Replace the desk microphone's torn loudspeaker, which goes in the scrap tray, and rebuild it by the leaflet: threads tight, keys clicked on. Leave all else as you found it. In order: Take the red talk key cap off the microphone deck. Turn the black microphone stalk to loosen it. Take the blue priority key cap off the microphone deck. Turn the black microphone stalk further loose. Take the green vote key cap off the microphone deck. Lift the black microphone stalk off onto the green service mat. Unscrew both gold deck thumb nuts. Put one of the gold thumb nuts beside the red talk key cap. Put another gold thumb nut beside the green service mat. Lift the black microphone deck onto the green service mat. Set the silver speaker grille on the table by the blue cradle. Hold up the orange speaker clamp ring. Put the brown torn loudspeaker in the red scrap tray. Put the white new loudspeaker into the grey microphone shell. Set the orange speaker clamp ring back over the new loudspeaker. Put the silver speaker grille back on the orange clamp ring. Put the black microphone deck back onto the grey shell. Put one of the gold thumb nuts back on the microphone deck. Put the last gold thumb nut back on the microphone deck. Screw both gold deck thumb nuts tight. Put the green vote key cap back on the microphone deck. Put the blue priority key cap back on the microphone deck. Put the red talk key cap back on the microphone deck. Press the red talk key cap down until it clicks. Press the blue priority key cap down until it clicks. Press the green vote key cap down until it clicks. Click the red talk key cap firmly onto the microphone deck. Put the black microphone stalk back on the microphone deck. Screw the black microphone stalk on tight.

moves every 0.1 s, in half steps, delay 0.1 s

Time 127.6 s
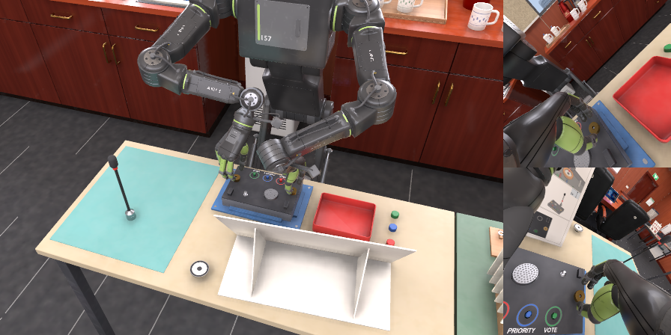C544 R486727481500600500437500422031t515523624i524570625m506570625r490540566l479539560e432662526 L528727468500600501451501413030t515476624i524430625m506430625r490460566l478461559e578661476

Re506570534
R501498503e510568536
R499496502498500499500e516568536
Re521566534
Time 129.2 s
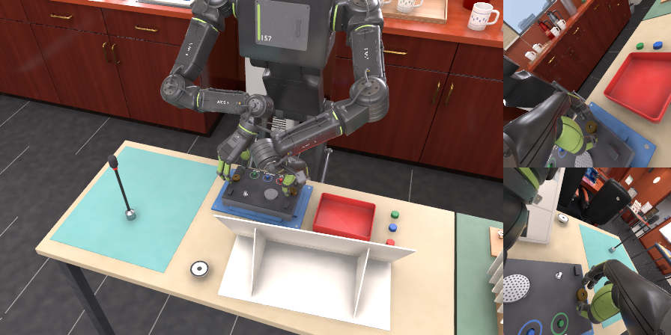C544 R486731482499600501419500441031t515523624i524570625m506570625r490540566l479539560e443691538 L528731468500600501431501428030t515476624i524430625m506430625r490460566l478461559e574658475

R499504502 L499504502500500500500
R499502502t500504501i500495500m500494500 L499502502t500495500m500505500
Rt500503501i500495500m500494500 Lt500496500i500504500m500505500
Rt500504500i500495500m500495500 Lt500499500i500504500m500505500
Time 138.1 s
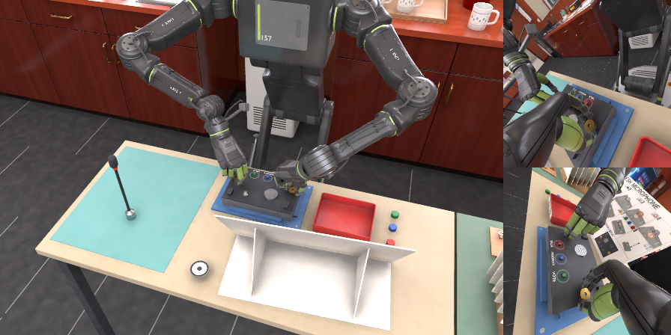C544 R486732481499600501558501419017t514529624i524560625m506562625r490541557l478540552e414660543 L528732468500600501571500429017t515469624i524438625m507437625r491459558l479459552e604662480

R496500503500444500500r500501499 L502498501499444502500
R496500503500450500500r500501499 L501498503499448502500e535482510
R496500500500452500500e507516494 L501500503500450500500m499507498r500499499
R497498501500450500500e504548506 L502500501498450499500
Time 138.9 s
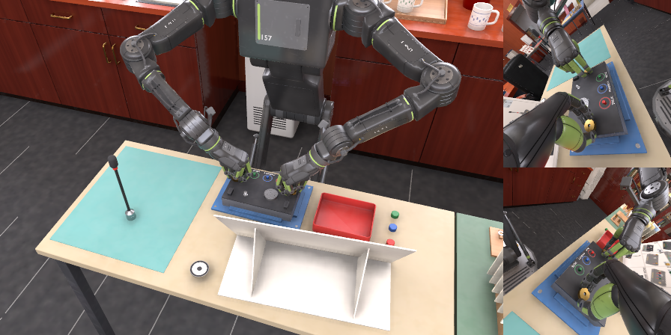C544 R486732481499600500599501487017t515529624i524561626m506561625r490543556l478541551e418660538 L528732468500600501600500506016t515469624i524438625m506438626r490458556l478458551e619656485

R497498501500430500500 L500500504500430500500e517568535
R496498500500422500500 L501500503500422500500t503490497r500499499l500500499e507578537
R496498498500416500500 L501500503500416500500
R496498498499406502500 L501500503499404497500
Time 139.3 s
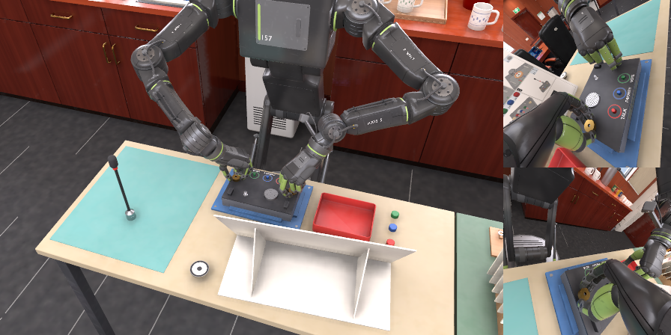C544 R486732481500600500591500541017t515529624i524560626m506561625r490543556l478541551e427663531 L528732468500600502583499556016t515469624i524438625m506438626r490457556l478458551e623668492

R498498499499394502500 L498500504499392497500
R498498499501386503500e598482442 L498500504498386499500
R498498499501386503500t500507499i498493498m500496499 L498500504500386500500t501492498i499505499m500505498
R499498497499406502500t500503500i499498500m500499500 L498500504501404498500t501497499i499501499m500502499
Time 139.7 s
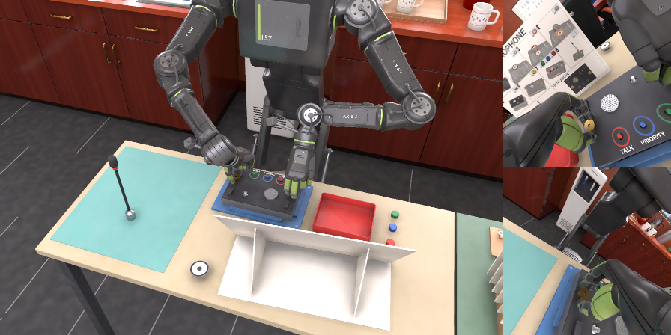C544 R486732482501600500544500590017t515528624i524560626m506561625r490543556l478541551e444662519 L528732468499600501527499596016t516469624i524438625m506438626r490457556l478458551e613683494

R499498497499428502500t500499500i500501500m500501500e547484480 L498500504499428497500t500501500i500498500m500499500e425536500
R498498499499460502500t500497500i500502500m500503500 L498500504499460497500t500502500i500496500m500496500
R500498500499486502500t500495499i500504499m500505499 L498498504502486496500t501504500i500495500m500495500
Rt500494500i500509499m500508500r500498503l501498502 Lt500506500i500494500m500492500r500501502l500501501
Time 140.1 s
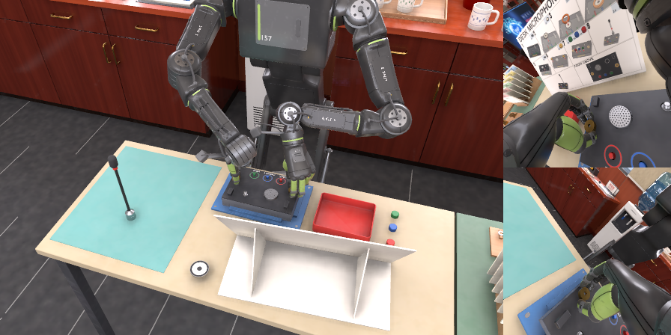C544 R486732481500600500491500600022t515526624i524563626m506564625r490543556l478541551e454659514 L528732468499600500473499596021t515472624i524436625m506436626r490457556l478458551e598691495

R499498502499504502500t500498500i500509499r500498506l501498505 L500498504501506498500t500504500m500495500r500502506l501502505
R498498504500540500500t500500501i500505500r500498506l501498505 L501498503500540500500t499502500r500501505l501501504
R498498504500582500500i499500500m501500500r500500503 L501498503500582500500r500501503l501501506
R498498504500606500500i500498500r500500502l500500502e433514530 L501498503500608500500r500502504e597436495
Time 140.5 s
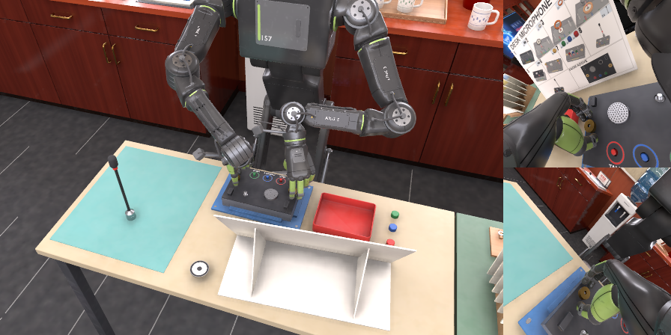C544 R486732481500600500511500599033t515523624i524572625m506571625r490540562l479539556e453659515 L528732468500600501493499600031t515476624i524430625m506430626r490459561l479460555e601690494

R500498504500614500500r500500502l500500502 L501498503500614500500l500501504
R498496504498610499500r500499503e412508549 L501498503502610501500r500501503l500500502
R496498503498600499500r500500502l500500502 L498496504502602501500r500500502
R498498504499590497500r500500502 L499496502501590503500e529434485
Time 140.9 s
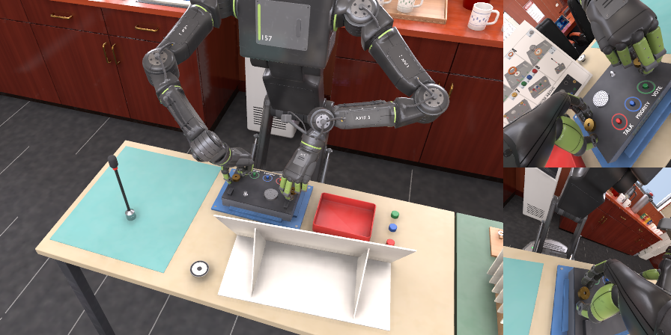C544 R486732481499600500580501560031t515524624i524570625m507570625r490540564l479539558e436662523 L528732469502600501568498573031t515476624i524430625m506430625r490461564l478461559e619676494

R499498502499578497500 L499498502501576503500r500499501e511428472
R499496502499568497500 L500496500501568503500r500499501e494426466
R500498504500562500500 L500496500501564503500m501500500e481428465
R501498503500562500500e464480529 L501496498501562503500e473440467
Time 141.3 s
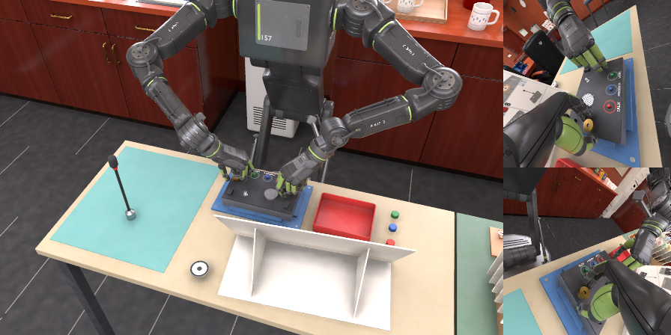C544 R485732481499600500600501507031t515524624i524570625m507570625r490540566l479539559e423662534 L528732469501600501597499524031t515476624i524430625m506430625r490460566l478461559e622661489

R501498503498562499500e469472523 L501498498500560500500
R499498502498560499500 L500498500500560500500
R499498502498558499500 L498496504500560500500
R500498504500558500500e490468502 L498496504502558501500
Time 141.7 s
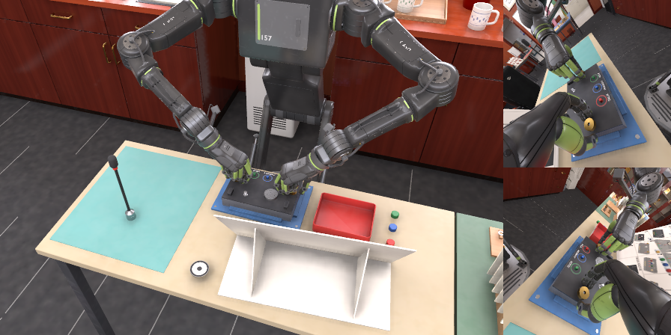C544 R485732481499600500592501462031t515524624i524570625m507570625r490540566l479539559e416657539 L529732468501600501598499479031t515476624i524430625m507430625r490460566l478461559e617654484

R500496504500554500500 L499496502502554501500
R502498505501550498500 L499498502500552500500
R502498505501550498500 L499498502499552502500
R501498503500558500500 L499498502500556500500
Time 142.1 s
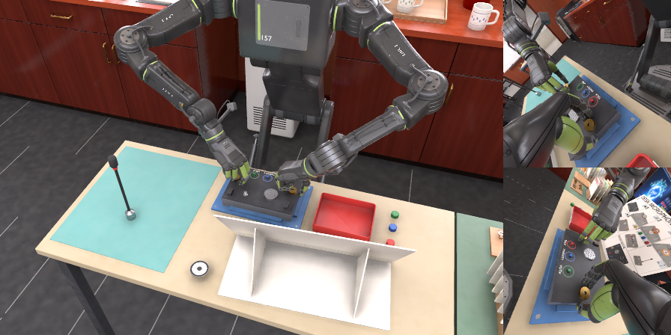C544 R485732482500600501570501429031t515524624i524570625m507570625r490540566l479539559e414653541 L528732468500600501581501442031t515476624i524430625m507430625r490460566l478461559e611658481

R500498500499572502500e507554512 L499498502498570499500e435502478
R500498500499586502500 L499498502498584499500
R501498498497598501500 L499498502500596500500
R501500498497610501500e557564469 L499498502500608500500e398496483
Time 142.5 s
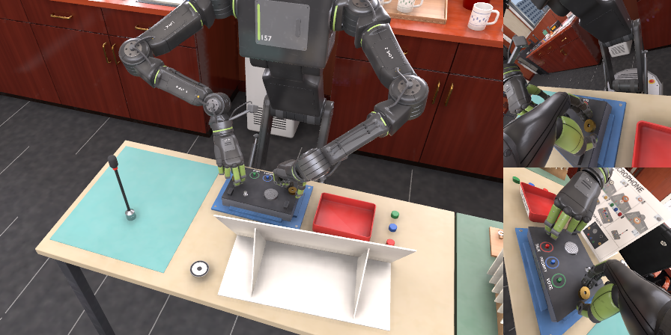C544 R485732482499600501521501402031t515524624i524570625m507570625r490540566l479539559e415664544 L528732468500600501537501407031t515476624i524430625m507430625r490460566l478461559e598659477

R500498500500616500500 L499498502498616499500
R500498500500618500500t500501500m500499500 L500498500498618499500t500499500m500502500
R503500504501604503500t500505500i500496500m500495500e586548459 L500498500499602497500t500495500i499504500m500505500e428488499
R505498504501578503500 L501498503499578497500m500505500
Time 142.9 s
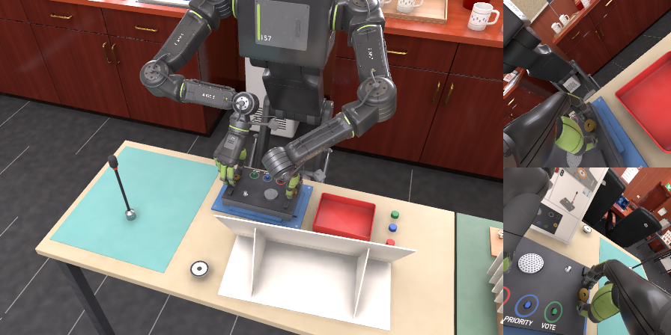C544 R485732481501600500440501420030t515524624i524570625m507569625r490540566l479539559e430679537 L528732468499600502454501411030t515476624i524430625m507431625r490460566l478461559e578658475

R503498504501548503500t500505500i500496500m500495500 L501498503498548499500t500496500m500505500
Rt500501500i500496500m500495500 Lt500496500i500504500m500505500
R499500502502504501500t500499500i500496500m500495500 Lm500505500
Ri500496500m499500500 Lt500501500i500504500m499500499
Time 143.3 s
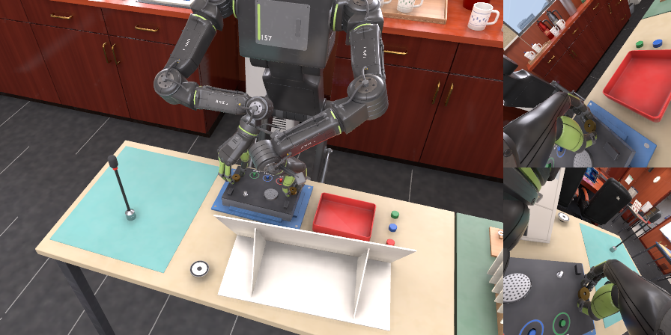C544 R486732482500600500419500441021t515528625i524564625m507563626r490540566l479539559e440683533 L528732468500600501430501428020t515471624i523436625m507437626r490460566l478461559e572657475

Ri500495500 Li500504500
R501498503i500495500 Lt500499500i500499500m500503499
Rt500502500i499500500m500499500 Lt500494499i500501499m500505499r500500499
R501498503500472500500t500507499i499498499m500497499r500500499 L499498502500472500500r500500497l500500498
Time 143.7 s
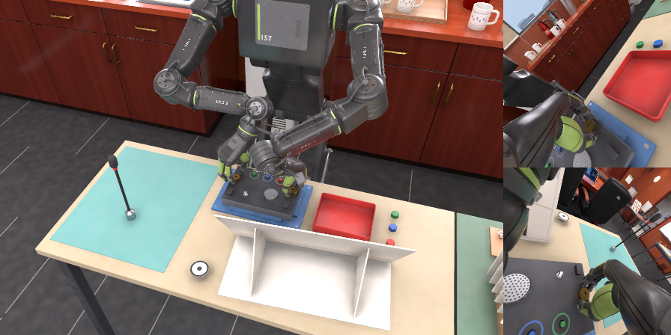C544 R486732482500600501419500442021t515527625i525561626m506564625r490540566l479539559e440683533 L528732468500600501431501428020t515472624i524437625m506437625r490460566l478461559e572657475

R501498503500428500500r500500497l500501498e440466518 L501498503500430500500t500494499m500505499e529508500
R499498502500400500500m500497499l501500497 L501498503500400500500t500494498i499502499m500506498r500500497l501500497
R499498502500388500500t500507498i499496499m500497499r500500497l501500497e412442540 L502498501500388500500t501492498i499503500r500500497
R498498504500382500500t500508498m500497499r500500497l501501498 L502498501500384500500t501491498m499507498l501499498
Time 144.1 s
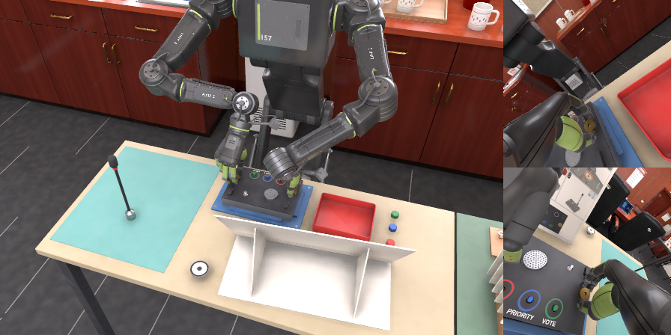C544 R486732482499600501453501412018t515528625i524561625m506562625r490540563l479540557e429677537 L528732468500600501469501405018t515470624i524437625m507437626r490460563l478461557e579658475

R498498504500382500500t500509498m500497499l500500498e431432538 L502498501500382500500t502490497i500504499m499507497r500500497l501499498e600502514
R498498504499394497500t499510497i499494498m500496498r500500497l500500498 L502498501499394502500t502489497m499508497l500500498
R498498504499414497500t499510497m500495498l500500498 L501498503499414502500r500500497l500500498
R499498502501426498500r499500497l500501498e492430480 L501498503499428502500i499504499l500500498
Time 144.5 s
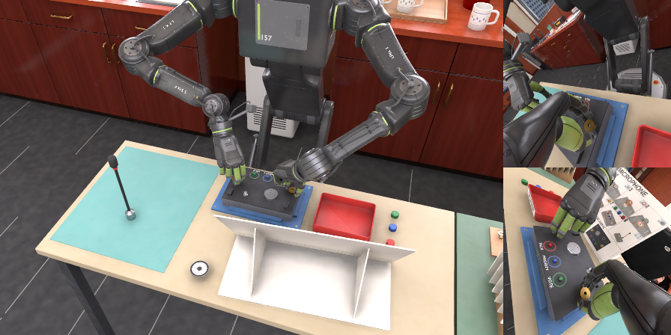C544 R486732482499600501542501409017t516530624i524562626m506563625r491540560l479540554e415663544 L528732468500600501558501418017t515470624i524438625m506437626r491460560l479460554e599659478

R499498502501432498500m500494498r499501498l500501498e506418465 L501498503499434502500r500499498l500499498e556490518
R496498503501442498500l500501498 L501496503500442500500
R497498501500452500500 L501496503500450500500
R498498499500454500500r500501499l500501499e508508493 L500498504500452500500r499499499l500499499e529484509
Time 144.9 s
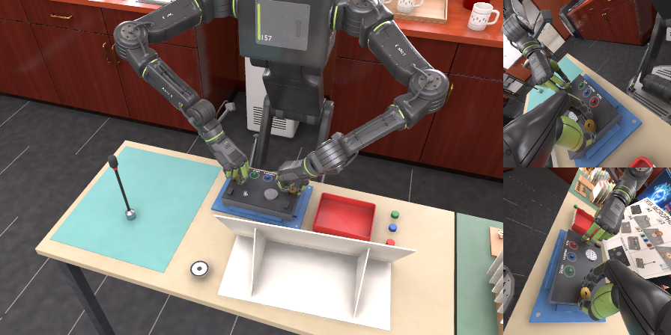C544 R486732481499600500579501439017t515530624i524561625m506563625r490541558l478541552e415648539 L528732468500600502589500454016t515469624i524437625m506438626r491459557l479459552e611658482

R498496499500454500500e501544507 L501498503498452499500
R497496501498452499500e505560509 L501498503498452499500e518474504
R498496499498448499500m500495498r500501499e515562501 L501498503498450499500r500499499
R498496499500444500500 L501498503500446500500e517484506
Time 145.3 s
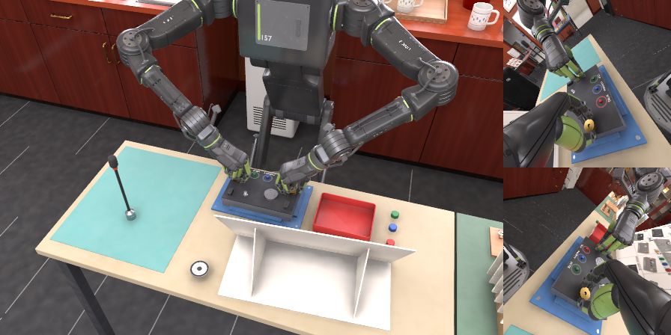C544 R485732481499600499595501470017t516530624i524562625m506562625r490542557l478542551e416654539 L528732468501600501599500489016t515469624i524437625m506438626r490458556l478458551e617653483

R498496499500444500500 L500498504500444500500e520514514
R500496500500442500500 L500498504500444500500e520546523
R498496499502434501500 L500500504500436500500e520570532
R498496499502426501500 L500500504500426500500e512586536
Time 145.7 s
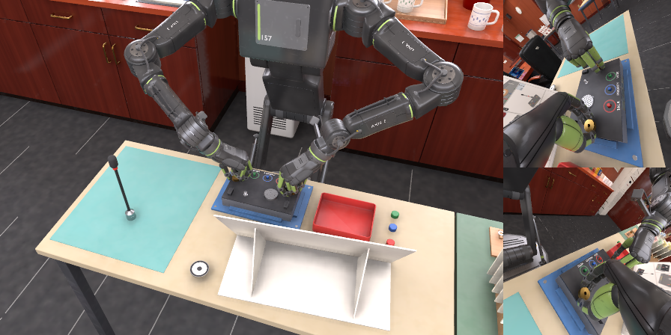C544 R485732481500600500599501514017t516530624i524562625m506562625r490542556l478542551e422661535 L528732468500600501595499530016t515469624i524438625m506438626r490458556l478458551e621656486

R500496500500420500500 L501498503500418500500
R497496501500408500500 L499498502500404500500
R498496499499394502500 L499498502499392497500
R500496500499386502500e598488442 L499498502499384497500
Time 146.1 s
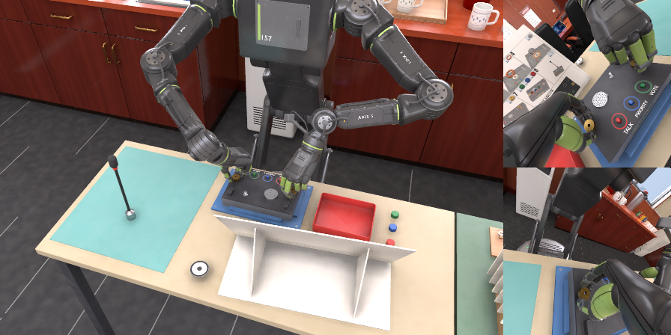C544 R486732481500600500570500571017t516530624i524562625m506562625r490542556l478542551e434662524 L528732468500600502557499582016t515469624i524438625m506438626r490458556l478458551e621671492

R500496500501386503500t498507498i499495498m500495498 L499498502498384499500t501492498i499504499m500506498r500499500e403560490
R500496500501404503500t499503499i500498499m500498499 L499498502498404499500t500497499i500501499m500502499
R500496500501430503500t500499500i500501500m500501500 L499498502499430497500t500501500i500499500m500499500r500501500
R499496502501460503500t500497500i500503500m500503500 L498498504502460496500t500502500i500496500m500496500r500501500
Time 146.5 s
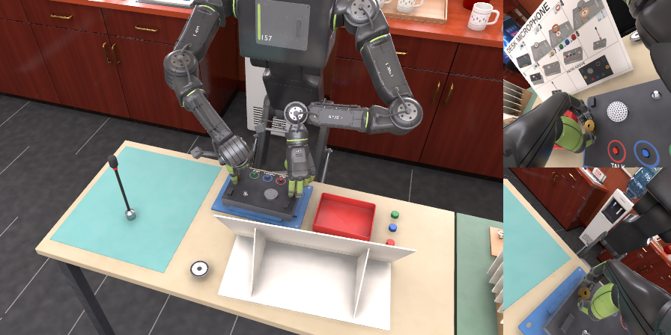C544 R486732481500600500508500600018t516530624i524562625m506563625r490542556l478542551e452659515 L528732468499600500491499600017t514471624i524438625m506439626r490457556l478458551e603684491

Rt500495500i500505500m500505500 L498498504502484496500t501504500i500494501m500494500
Rt500494500i500507500m500506500r500498503l500500502 Lt501505500i500493501m500492500r500501502l500501501
R499498502500504500500t500497500i500505500r500498506l500499503 L501498503501504498500t501503500i500496500m500495500r500501506l501502505
R498498504498540499500m500502500r500500505l500499503 L501498503500540500500r500501505l500502504e537474493
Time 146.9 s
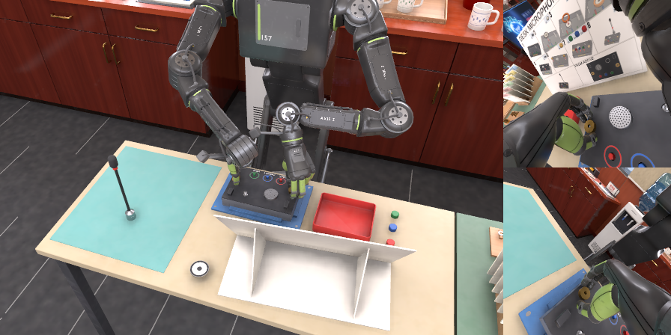C544 R486732481500600500491500600030t516524624i524569625m506569625r490541558l478542552e455659514 L528732468500600501473499596029t515475624i524431626m506431626r490459557l478459552e598687491

R498498504498582499500t499500500r500500503l501498506e455508516 L501498503500582500500m501500500l501502504
R500498504500606500500r500500502 L501498503500608500500r500500502l501502503
R500498504500614500500r500500502 L500498504500616500500r500500502
R498498504500610500500r500500502e414512550 L500498504500610500500r500500502l500500502
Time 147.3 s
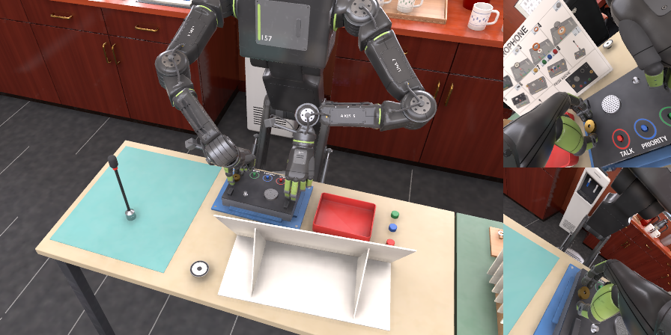C544 R486732481499600500551501586031t515524624i524570625m506570625r490541563l479539558e446660518 L528732468501600501534499594030t515476624i524431625m506430626r490459562l479462557e611679491

R498496504499600497500r500500502l500500501 L500496504502600501500r500500502
R498498504499590497500r500500502e429500553 L501496503502590501500r500500502e528434487
R499498502499576497500 L500496500501576503500r500500502l500499501
R499496502499566497500r500500501 L501496498501566503500
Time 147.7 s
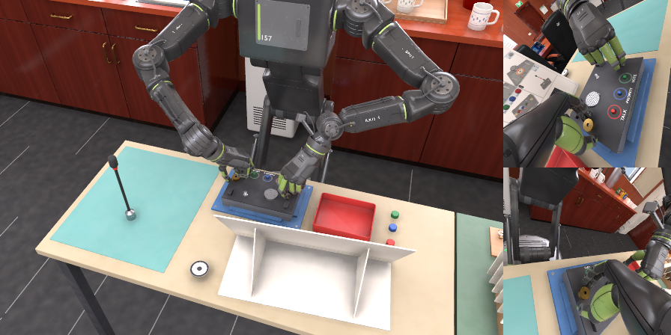C544 R485732481499600500595501531031t515524624i524570625m506570625r490541565l478539559e428662529 L528732469502600501588498548030t515476624i524431625m507430626r490459565l479462558e622665490

R501498503498562499500 L500498500501562503500
R501498503498562499500e467484528 L500498500500562500500l500500501
R500498504500562500500e469468523 L500496500500562500500
R498498504500564500500 L500496500500564500500
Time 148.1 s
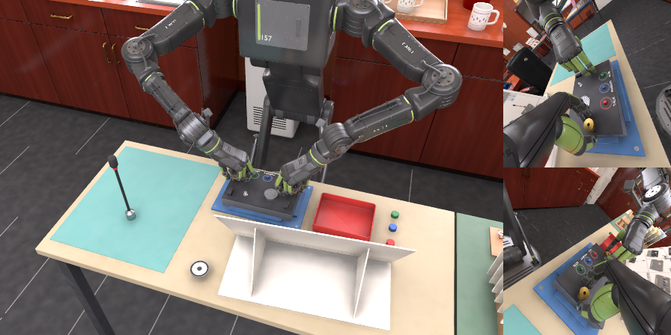C544 R485732481499600500599501484031t515524624i524570625m506570625r490541566l478539559e419660537 L529732468501600501600499502030t515476624i524431625m507430626r490459566l479461559e621658487

R499498502500562500500 L499498502502564501500e467504482
R501498503498558499500e490466502 L498498504502560501500
R500498504500554500500 L498496504499554502500
R502496505501552498500 L500496504500552500500
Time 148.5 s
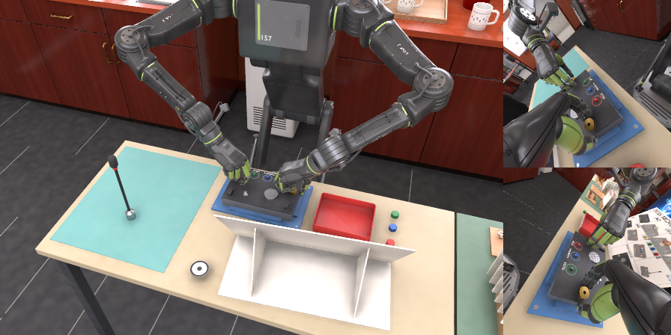C544 R485732481499600500582501443031t515524624i524570625m506570625r490541566l478539559e415652540 L528732468500600501591500458030t515476624i524431625m507430626r490459566l478461560e614658483

R502498505501552498500 L499498502500552500500
R501498503500558500500 L499498502500556500500
R499500502499572502500 L499498502500572500500
R500498500497586501500e519562502 L499498502500586500500e418502477
